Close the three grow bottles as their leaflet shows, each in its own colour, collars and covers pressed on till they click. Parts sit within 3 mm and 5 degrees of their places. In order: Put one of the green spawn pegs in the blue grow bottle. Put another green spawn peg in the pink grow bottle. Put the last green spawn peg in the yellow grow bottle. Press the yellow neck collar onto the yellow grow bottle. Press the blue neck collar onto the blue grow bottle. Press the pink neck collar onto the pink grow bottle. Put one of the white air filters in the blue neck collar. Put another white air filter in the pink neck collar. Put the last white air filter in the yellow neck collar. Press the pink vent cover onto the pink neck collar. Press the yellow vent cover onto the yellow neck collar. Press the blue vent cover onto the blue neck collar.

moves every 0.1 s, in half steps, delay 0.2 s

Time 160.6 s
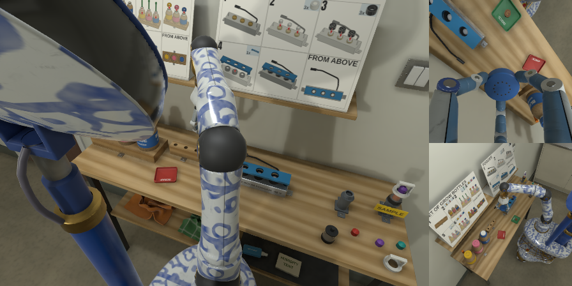C541 R490625417500600500401500511050t500470645i529518646m470518646e501579338

B500547500
B500542500
B500540499
B500536499
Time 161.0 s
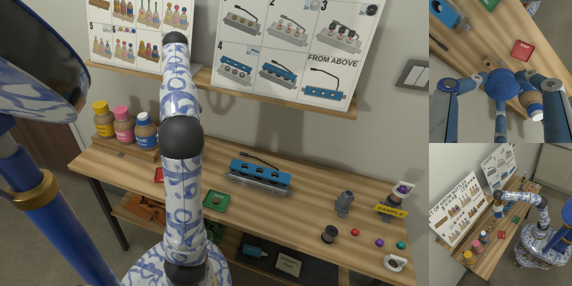C541 R470626425500600500401500511050t500470645i529518646m470518646e481579345

B500533500
B500528500
B500524500
B500518500
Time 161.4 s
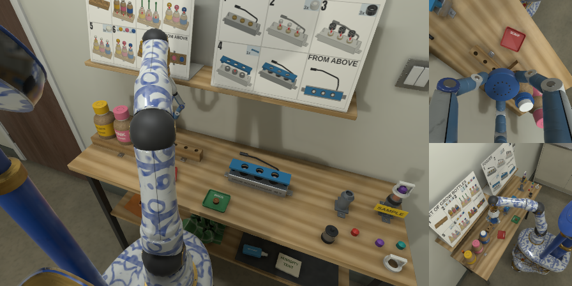C541 R456625430500600500401500511050t500470645i529518646m470518646e467579351

B500514500
B500509500
B500505500
hold
